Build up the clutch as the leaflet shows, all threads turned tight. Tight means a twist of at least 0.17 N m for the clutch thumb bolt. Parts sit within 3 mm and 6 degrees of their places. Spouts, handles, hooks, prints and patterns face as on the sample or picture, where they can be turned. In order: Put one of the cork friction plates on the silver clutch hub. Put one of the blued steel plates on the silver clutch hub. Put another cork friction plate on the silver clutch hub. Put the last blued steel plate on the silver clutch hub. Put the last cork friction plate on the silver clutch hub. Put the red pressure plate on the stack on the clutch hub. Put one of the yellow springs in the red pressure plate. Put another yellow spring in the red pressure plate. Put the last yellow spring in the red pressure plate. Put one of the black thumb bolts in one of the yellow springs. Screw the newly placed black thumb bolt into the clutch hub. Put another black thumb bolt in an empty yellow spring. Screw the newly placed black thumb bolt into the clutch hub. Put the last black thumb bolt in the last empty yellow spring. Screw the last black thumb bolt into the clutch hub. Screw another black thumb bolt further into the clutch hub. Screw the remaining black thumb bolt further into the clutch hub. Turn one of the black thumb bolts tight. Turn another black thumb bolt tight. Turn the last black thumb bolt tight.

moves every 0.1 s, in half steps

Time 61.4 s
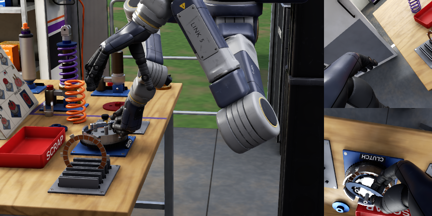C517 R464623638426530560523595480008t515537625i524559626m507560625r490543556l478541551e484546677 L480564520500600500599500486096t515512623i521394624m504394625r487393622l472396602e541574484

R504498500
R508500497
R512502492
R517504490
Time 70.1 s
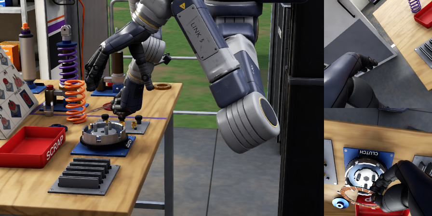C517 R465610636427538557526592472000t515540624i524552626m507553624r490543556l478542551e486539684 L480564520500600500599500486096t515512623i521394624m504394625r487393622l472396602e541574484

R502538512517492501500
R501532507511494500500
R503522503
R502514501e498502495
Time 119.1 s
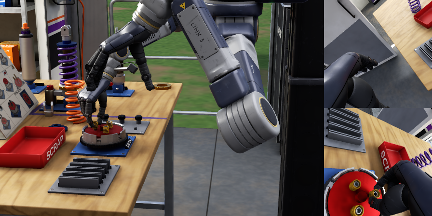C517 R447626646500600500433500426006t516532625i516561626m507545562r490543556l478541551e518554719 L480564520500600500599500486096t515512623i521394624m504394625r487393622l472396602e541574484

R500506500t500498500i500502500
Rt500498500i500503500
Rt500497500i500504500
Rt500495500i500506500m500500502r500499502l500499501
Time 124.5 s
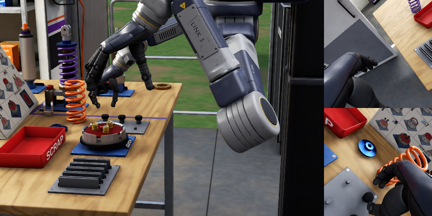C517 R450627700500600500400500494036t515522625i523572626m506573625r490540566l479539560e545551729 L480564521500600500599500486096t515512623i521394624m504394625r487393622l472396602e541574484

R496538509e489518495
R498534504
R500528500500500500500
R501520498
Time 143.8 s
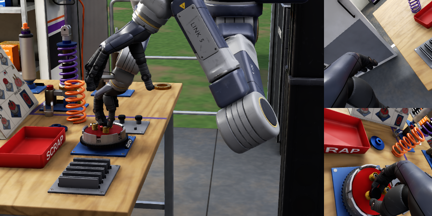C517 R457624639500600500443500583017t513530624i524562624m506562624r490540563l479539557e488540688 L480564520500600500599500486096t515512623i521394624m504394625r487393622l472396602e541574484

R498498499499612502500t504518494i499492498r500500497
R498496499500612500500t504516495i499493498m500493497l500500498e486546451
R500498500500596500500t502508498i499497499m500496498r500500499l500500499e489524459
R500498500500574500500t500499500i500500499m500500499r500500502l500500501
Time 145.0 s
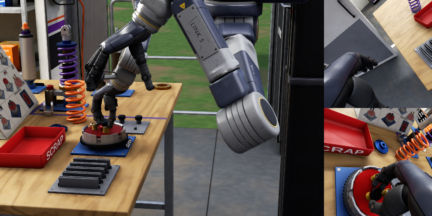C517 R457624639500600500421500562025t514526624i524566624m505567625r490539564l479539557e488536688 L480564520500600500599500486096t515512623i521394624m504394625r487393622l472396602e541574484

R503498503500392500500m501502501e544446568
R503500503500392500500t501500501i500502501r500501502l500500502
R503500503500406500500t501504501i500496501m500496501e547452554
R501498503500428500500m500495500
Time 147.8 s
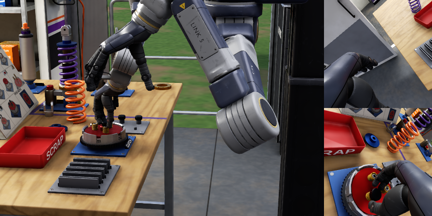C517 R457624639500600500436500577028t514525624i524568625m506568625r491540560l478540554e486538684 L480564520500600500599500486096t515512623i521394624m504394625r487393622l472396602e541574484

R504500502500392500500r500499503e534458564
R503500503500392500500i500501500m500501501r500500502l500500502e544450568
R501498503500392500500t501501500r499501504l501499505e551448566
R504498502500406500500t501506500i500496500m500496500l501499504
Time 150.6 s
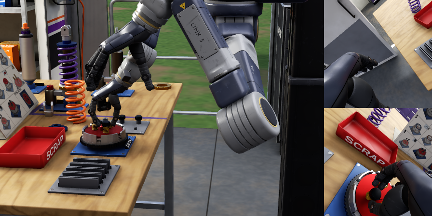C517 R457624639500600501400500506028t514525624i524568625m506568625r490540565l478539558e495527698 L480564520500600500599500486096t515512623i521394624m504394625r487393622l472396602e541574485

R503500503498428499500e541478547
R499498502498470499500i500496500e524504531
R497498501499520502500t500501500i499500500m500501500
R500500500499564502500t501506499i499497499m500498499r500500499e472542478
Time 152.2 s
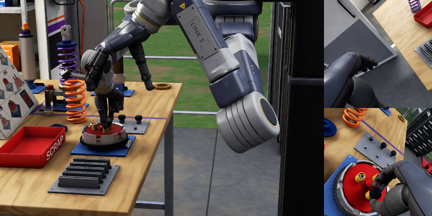C517 R457624639500600500510500599022t513528624i523565625m506565625r490540561l478540555e484549676 L480564520500600500599500486096t515512623i521394624m504394625r487393622l472396602e541574485

R501498503500410500500e505462526
R501500503500394500500m500502499
R503500503500392500500t500498500r500500501l501500501e518452546
R503498503500392500500t501498500i500501500m500501500r500500502l500500502
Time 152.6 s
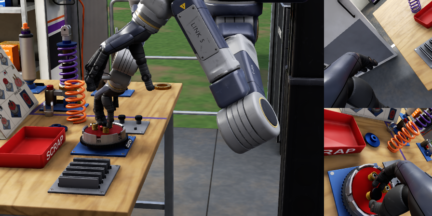C517 R457624639500600500436500577026t514526624i523567625m506567624r490540562l479540556e487540685 L480564520500600500599500486096t515512623i521394624m504394625r487393622l472396602e541574485

R503498503500392500500m500501501r500500503e534446564
R504498502500392500500i500502500m500501501l500500502e541444562
R502500501500392500500i501500500r500500503l501499503e549444565
R501500503500406500500t501504500i500496500m500496500
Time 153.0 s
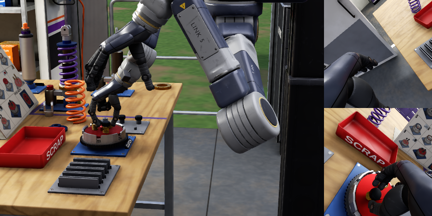C517 R457624639500600501400500506028t514525624i524568625m506568625r490540565l479539559e495528698 L480564520500600500599500486096t515512623i521394624m504394625r487393622l472396602e541574485

R503498503498428499500
R501498503498456499500i500496500m500496500e523476518
Rt500503500i501500500
R500498500499498502500t500505499i500496499m500498499r500501499l500500499
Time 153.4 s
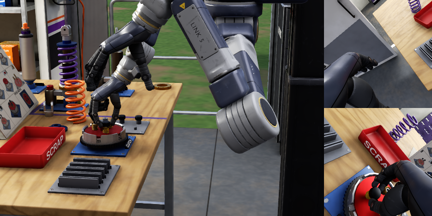C517 R457624639500600500402500478021t515529624i524565625m506564625r490540566l479539560e501522703 L480564520500600500599500486096t515512623i521394624m504394625r487393622l472396602e541574484

Rt502517495i498491497m500493497r500500497l500500498
Rt503523492i498488496m499490495l501500497
Rt503520493i498490497m499491496r500500497
R500498500500514500500i499489497r500500497l501501497
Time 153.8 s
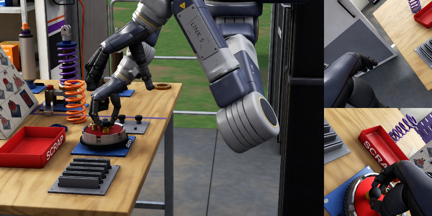C517 R457624639500600500402500480017t515531623i524563625m505561623r490540563l480539557e501523704 L480564520500600500599500486096t515512623i521394624m504394625r487393622l472396602e541574484

R500498500500538500500m500492498r500500497e482518486
R500498500498566499500t502520493r500500497l500500498e468534467
R499498497500592500500t502519494m500494498r500500497l500500498e453546451
R499498497500606500500t502516495i498492497m500495498l500500498e449556436
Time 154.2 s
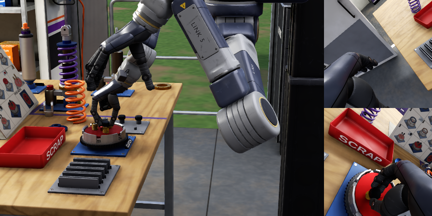C517 R457624639500600500406500534016t513530624i525562625m505561624r491540560l479539554e495530698 L480564520500600500599500486096t515512623i521394624m504394625r487393622l472396602e541574484

R498498499499610502500t503513496i498494498m500497499r500501497l500501498e452554426
R500498500501612503500t504511497i498496499m501498499l500501498
R500498500502612501500t504509498m501499500e469554433
R500498500500612500500t505509498i499497499r499501499l500501499
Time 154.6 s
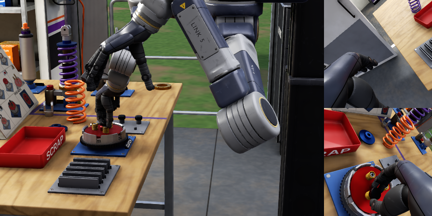C517 R457624639500600500462500593018t513529624i523563625m506562625r491541557l479540552e486542684 L480564520500600500599500486096t515512623i521394624m504394625r487393622l472396602e541574485

R498498499500610500500e486548451
R500500500500596500500t502504499i500498499m500499499e490532461
R500500500502574501500t499500500i500499500r501499500l500499500e491508468
R502500501500532500500t499498500i500502500m500501499e494490482
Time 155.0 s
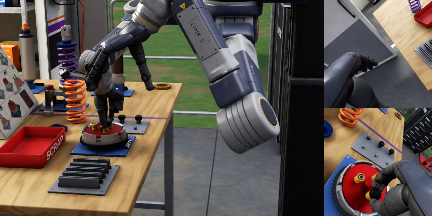C517 R457624639500600500524500597019t513529624i524563625m506564625r490541557l478541552e484548676 L479564520500600500599500486096t515512623i521394624m504394625r487393622l472396602e541574485

R502498501500482500500t499497500i500503500m500502500
R502498501500438500500t500496500i500504500m500502500e502474516
R502498501499408502500m500502500e505462524
R504498502500396500500
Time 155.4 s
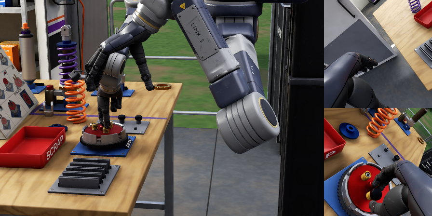C517 R457624639500600500472500596026t512525624i524567625m506566624r491540557l478540552e484542678 L480564520500600500599500486096t515512623i521394624m504394625r487393622l472396602e541574484

R503500503500392500500t501499500i500501500m500502500r500500502l501500502
R503502503500392500500i500501500r500499503l501499503
R503498503500392500500t502500500i500501500r499501505l500499503e535454566
R504498502500392500500r499500504l500499505
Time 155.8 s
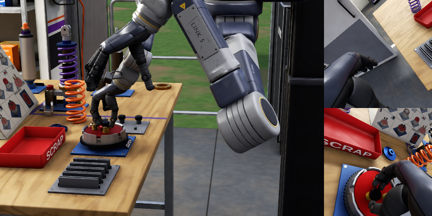C517 R457624639500600500410500544028t514525624i524568625m506568625r491540561l479539555e490533691 L480564520500600500599500486096t515512623i521394624m504394625r487393622l472396602e541574485

R502498501500392500500m500501501r499501506e551448566
R501498503500406500500t501504501i500496501m500496501l500500504
R503498503500428500500i500496500r500500503e536462534
R501498503498470499500i500495500m500495500
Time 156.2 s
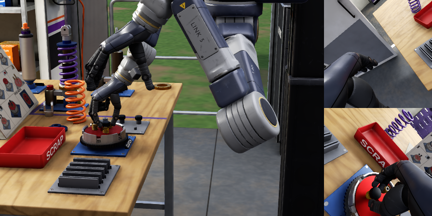C517 R457624639500600501401500483022t515528625i524565626m506565626r490540566l478539559e499523702 L480564520500600500599500486096t515512623i521394624m504394625r487393622l472396602e541574484

R499498502498520499500t501504499m500498499
R500500500497562501500t501510497i499494498m500495498r500500498l501501498e472538473
R501500498499592502500r500500497
R499498497500608500500t502511497i499495498l501501497e448556433
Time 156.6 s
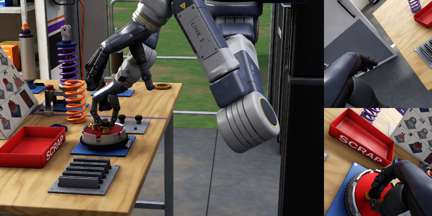C517 R457624639500600499406500534018t513530624i524563625m506562625r490540564l479540557e495530698 L480564520500600500599500486096t515512623i521394624m504394625r487393622l472396602e541574484

R498498499500612500500t503513496i499494498m500496498r500500497e452550428
R498498499501610503500t504514496r500500497l500500498
R498498499501612503500l500500498e469552433
R498498499500612500500t505514496m499495498r500500497l500500498
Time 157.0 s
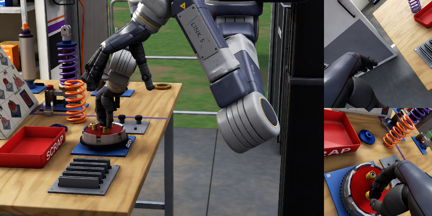C517 R457624639500600500462500593018t513530624i524563625m506562624r490540561l479540555e486541684 L480564520500600500599500486096t515512623i521394624m504394625r487393622l472396602e541574485

R498498499500610500500e486546451
R500496500500596500500t503507498i500497499m500497499r500500499
R499498502502576501500t500499500i500499500m501500500r500500501l500500501e492510471
R499498502502532501500t500498500i500501500m501502500e491484479
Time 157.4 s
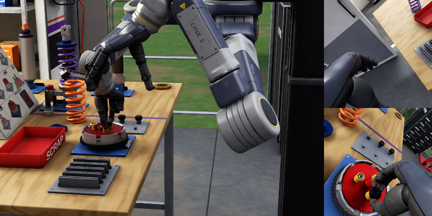C517 R457624639500600500524499597019t512529624i524563625m506563625r490540560l479540554e484548676 L480564520500600500599500486096t515512623i521394624m504394625r487393622l472396602e541574485

R500496500499482502500t500497500i500503500m500503500
R500496500497440501500t500497500i500503500m500503500r500500501
R501498503500410500500e508462529
R503500503500396500500
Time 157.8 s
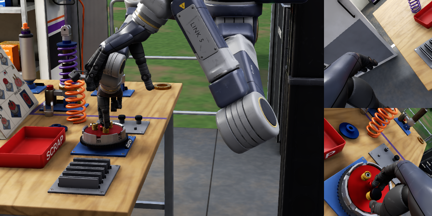C517 R457624639500600500472500596025t512526624i524566625m506566625r490540561l478540555e484542678 L480564520500600500599500486096t515512623i521394624m504394625r487393622l472396602e541574484

R504500502500392500500t501499500i500501500m500501500r500500501l500500501
R504500502500392500500t502499500m500502500r500500502l501499502
R501498503500392500500i500502500r500501503l501499503e534452564
R501498503500392500500t502499501r500500503e541446562
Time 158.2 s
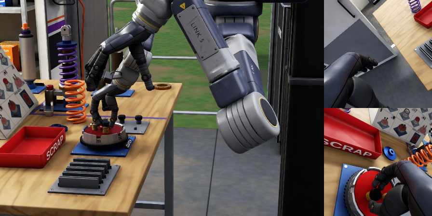C517 R457624639500600500410500544028t514525624i524568625m506568625r491540564l479539557e490533691 L480564520500600500599500486096t515512623i521394624m504394625r487393622l472396602e541574485

R503498503500392500500m500500501r500500503l500500503e550446564
R503500503500406500500t501504501i500496501m500496501
R503500503500428500500t500505500i500496500
R501498503498470499500t500505500i500495500m500495500e523504529
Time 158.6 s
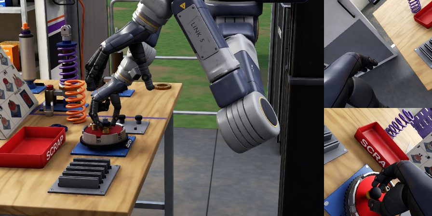C517 R457624639500600501401500483022t515528625i524565625m506565626r491540566l479539560e499523702 L480564520500600500599500486096t515512623i521394624m504394625r487393622l472396602e541574485

R499498502497520501500t500505499i499498499m500497499
R498500499499562502500t501511497i499495499m500495498r499500498l500500498
R501498498500592500500r500500497l501500497e454552453
R501498498500608500500t503511497e446552430
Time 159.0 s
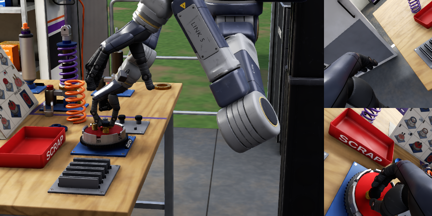C517 R457624639500600500406501534018t513530624i524564625m507563625r490540564l479539558e495533700 L480564521500600500599500486096t515512623i521394624m504394625r487393622l472396602e541574485

R499498497499612502500t503511497i499495499r500500497l501501497
R499498497501610503500r500500497e460550429
R498498499502610501500t504511497i499496499l500500498e466536425
R498498499500612500500t505509498i499497499r500500497l500500498e475534436
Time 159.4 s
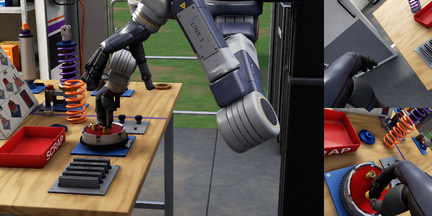C517 R457624639500600500462500592018t513530624i523563625m506563625r491540561l479540555e487543685 L480564520500600500599500486096t515512623i521394624m504394625r487393622l472396602e541574485

R498498499499612502500t505508498i500498499m500498499
R498498499500598500500t502504499i500499499m500499499r500500499e490528461
R497498501500574500500t499500500i500499500m500499500r500500502l500500501
R497498501501532503500t499498500i500501500m500501500r500500502
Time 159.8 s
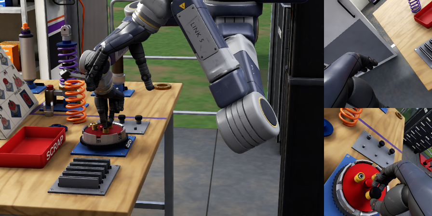C517 R457624639500600500523500597020t512529624i524564625m507564625r491540560l479540554e484550676 L480564520500600500599500486096t515512623i521394624m504394625r487393622l472396602e541574484

R499498502500482500500t500497500i500502500m500502500
R502498501500440500500t501496500i500504500m500504500e501472513
R501498503500410500500
R501498503500396500500e511456541
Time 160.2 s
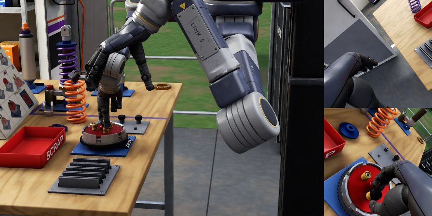C517 R457624639500600500473500596027t513526624i524568625m506568625r491540561l479540555e485545679 L480564520500600500599500486096t515512623i521394624m504394625r487393622l472396602e541574485

R504498502500392500500t501499500i500501500m500501500r500500502l500500502e517452548
R504500502500392500500t502499500m500501500r500501503e525448560
R503500503500392500500r499501504e533446561
R503498503500392500500r500500502l500500502
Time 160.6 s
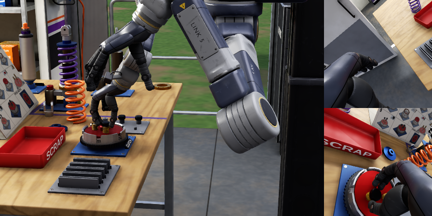C517 R457624639500600500410500544029t514525624i524569625m507569625r490541564l478540557e490534691 L480564520500600500599500486096t515512623i521394624m504394625r487393622l472396602e541574485

R504500502500392500500t501500500m500499500r500500502l500499503e551446571
R504500502498406499500t500505500i500495500m500495500
R501498503498428499500
R499498502500456500500t500504500i500495500m500496500
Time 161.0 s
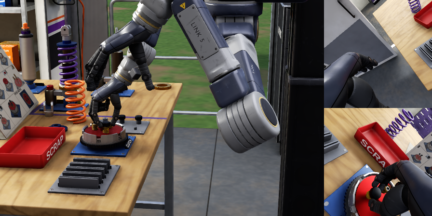C517 R457624639500600500402500482021t515529624i524565625m507564625r490540566l478539560e500524703 L480564520500600500599500486096t515512623i521394624m504394625r487393622l472396602e541574485

R499498502500482500500i500499500
Rt501509497i499496498m500496498r500500498l501500498e501494498
Rt502517495i499492498m499493497r500500497
Ri499492498m499493497l501501497
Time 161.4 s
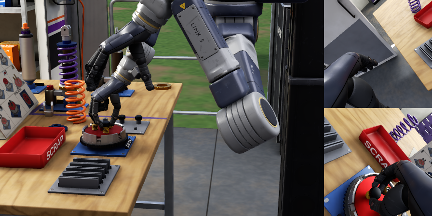C517 R457624639500600500402500478017t515531624i524563625m506563625r491540564l479539558e501523703 L480564520500600500599500486096t515512623i521394624m504394625r487393622l472396602e541574485

R500498500499516502500t502516495i499492498m499493497r500500497l501500497
R500498500499538502500r500500497e485524489
R500498500500564500500t502517495i498491498m500493498l500500498e470534473
R498498499500586500500t502516495r499500497l500500498e456542454
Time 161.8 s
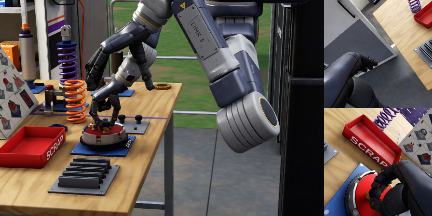C517 R457624639500600500401500514017t515530624i524563625m506562624r491540561l479539555e497528701 L480564520500600500599500486096t515512623i521394624m504394625r487393622l472396602e540574484

R498498499499598502500t501515496i499492498l500500498e452548439
R500498500499602502500t502513497i499494498m500496499r500501497l500501498e456550434
R500498500500602500500t502510498i499497499m500498499l500501498
R500498500500602500500t503507498i499498499m501499499r500501498e469548438
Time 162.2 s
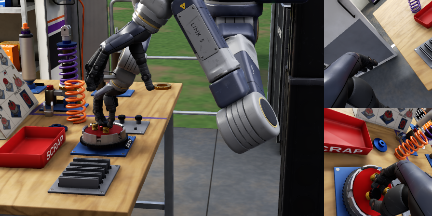C517 R457624639500600499438501578017t513530624i523562625m506562625r490541558l479540552e488538689 L480564520500600500599500486096t515512623i521394624m504394625r487393622l472396602e541574484

R500498500502602501500t503505499i500499500m501499500r499501499l500501499
R500498500502600501500t503504499i500499499m500499500r499501500l500501500e484544450
R500500500500588500500t503503500m500499500r500500502l500500502
R502500501500572500500i500500499r500500503e494524474
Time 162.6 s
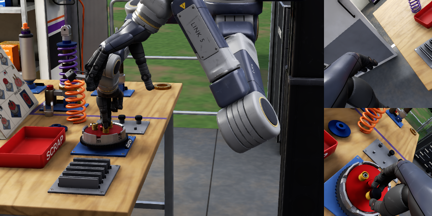C517 R457624639500600500502500600019t514529624i524563625m506564626r490541558l478541553e485548678 L480564520500600500599500486096t515512623i521394624m504394625r487393622l472396602e541574485

R502500501500546500500t503504499i500499500l501499503
Rt502506499i499498500m500497499l501500501
Rt502507498r500500499
Rt502507498i499496499m500495498r500501498l500501498
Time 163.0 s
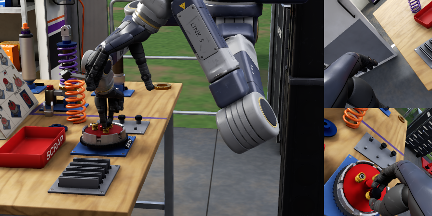C517 R457624639500600500516500599019t515530624i523563625m506564626r490541560l479541554e484549676 L480564520500600500599500486096t515512623i521394624m504394625r487393622l472396602e540574484

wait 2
Rt501504499i500498499m500497499
Rt500501500i500499500m500499500
Rt500499500i500501500m500501500r500500501l500500501
R502498501499498502500t500498500i500503500m500503500
R502494501500496500500t500497500i500504500m500504500
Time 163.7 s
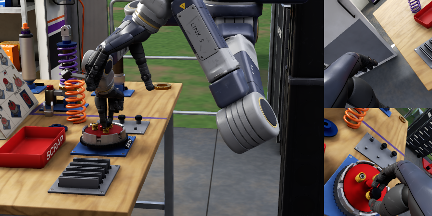C517 R457624639500600500515500599022t515528624i524565625m506566626r490542559l478541554e484549677 L480564520500600500599500486096t515512623i521394624m504394625r487393622l472396602e540574484

R501490503500496500500t500495500i500505500m500505500
R503484510500494500500t500494500i500506500m500506500r500498503l501499503e501476509
R505478519500490500500i500505500l501498503e502460516
R508474538500484500500r500499504l500500503e510460534
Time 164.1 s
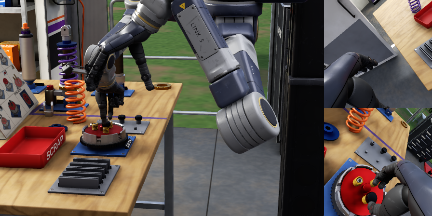C517 R457620641500600500508500600034t514522624i524572625m506572626r490540562l479540556e484544678 L480564520500600500599500486096t515512623i521394624m504394625r487393622l472396602e541574485

R509476558500478500500r500500504l500500502e518464555
R511484578498472499500r500500502l500500502e532464574
R512490591498468499500r500500502e545464585
R512490596500466500500e554462585
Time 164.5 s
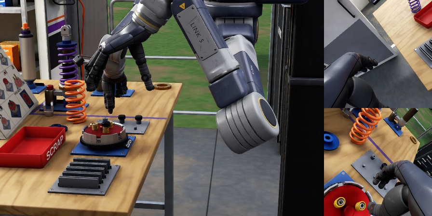C517 R459617659500600499486501599035t514522624i524572625m506572626r490540565l478540558e491536694 L480564520500600500599500486096t515512623i521394624m504394625r487393622l472396602e540574484

R514494597502464501500r500500501l500499501e563476584
R515502595500464500500r500500501e571482581
R514512592500466500500e572480571
R512522591500466500500e571482558
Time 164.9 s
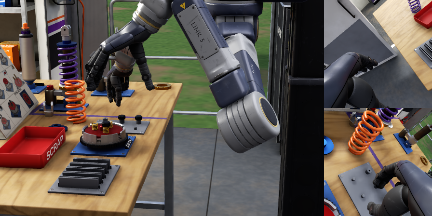C517 R462618680500600500460500592035t514522624i524572625m506572626r490540566l478539559e507531712 L480564520500600500599500486096t515512623i521394624m504394625r487393622l472396602e541574485

R512532587500464500500e572486551
R511538578500464500500e567494543
R509540567500466500500
R508540549500470500500e551522529
